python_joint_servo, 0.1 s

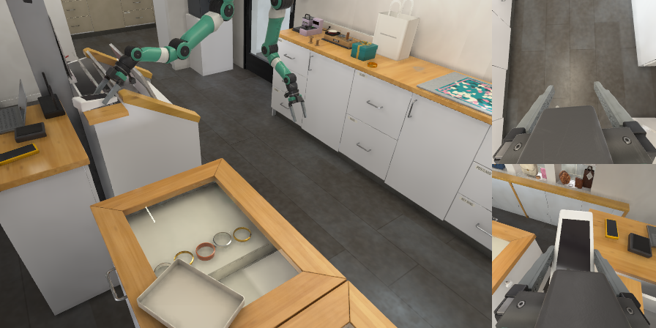R joints 83 56 50 5 -52 -6, 98 -895 1172, 16 -79 -59, -98 -20 0, 75. L joints 0 -21 86 0 -36 0, 237 200 785, 48 0 -88, 0 -100 0, 80. Torso joints 426. Base. Camera 1524 -1214 1817, -64 49 -59, 61 80 1
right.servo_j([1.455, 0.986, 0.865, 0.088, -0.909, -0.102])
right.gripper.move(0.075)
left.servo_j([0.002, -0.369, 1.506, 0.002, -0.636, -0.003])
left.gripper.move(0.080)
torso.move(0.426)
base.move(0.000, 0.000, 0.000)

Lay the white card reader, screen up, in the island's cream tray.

right.servo_j([1.454, 0.983, 0.870, 0.088, -0.908, -0.100])
right.gripper.move(0.065)
left.servo_j([0.001, -0.367, 1.505, 0.001, -0.637, -0.002])
base.move(0.049, -0.010, 0.010)
